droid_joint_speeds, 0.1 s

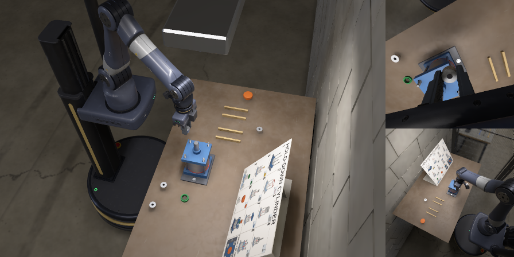R joints 26 23 93 1 63 -18, 425 -177 184, 1 1 -100, 15 99 1, 25. Torso joints 532. Base. Camera 755 -1036 1345, -21 58 -78, 96 27 -5

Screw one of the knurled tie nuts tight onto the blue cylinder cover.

[0.03, 0.11, -0.20, 0.00, 0.06, -0.42, 0.89, 0.000, 0.000, 0.000, 0.00]
